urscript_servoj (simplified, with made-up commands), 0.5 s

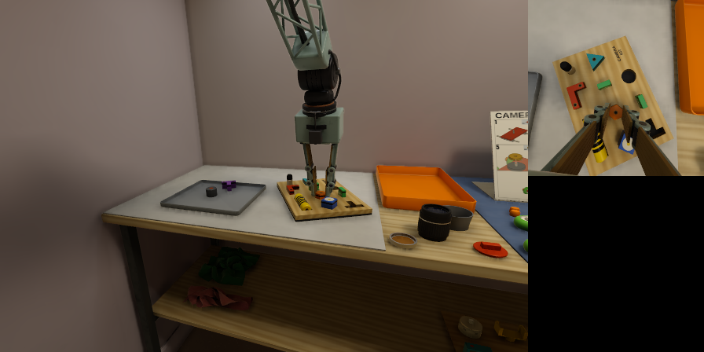R joints 8 64 60 1 44 -4, 1111 -144 50, 21 -1 -98, -9 -100 0, 30. Torso joints 144. Base. Camera 323 -232 327, 91 31 -29, 32 -95 -4
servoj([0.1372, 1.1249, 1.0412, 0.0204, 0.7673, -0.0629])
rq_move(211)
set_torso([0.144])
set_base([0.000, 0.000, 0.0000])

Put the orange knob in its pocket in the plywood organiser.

servoj([0.1369, 1.1266, 1.0422, 0.0192, 0.7646, -0.0620])
rq_move(190)
set_base([0.000, 0.000, -0.0001])
